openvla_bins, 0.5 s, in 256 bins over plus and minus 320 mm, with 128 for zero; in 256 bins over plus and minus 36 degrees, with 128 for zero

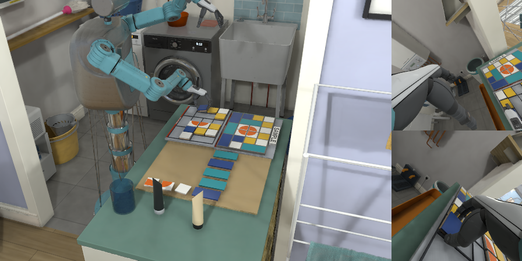R 42 -138 2209, 20 89 42, 93 -4 -37, 48, tips 15 15 124, 21 78 125, 4 78 125. L 72 -548 2015, 1 85 52, -100 -1 4, 96, tips 15 12 123, 21 -106 124, 4 -106 125. Base. Camera 1084, -1 -85 -52

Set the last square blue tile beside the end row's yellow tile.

128 128 128 130 128 128 88 128 128 128 128 128 128 128 128 128 128 128 128 128 128 128 255 128 128 128 128 128 128 128 128 128 128 128 128
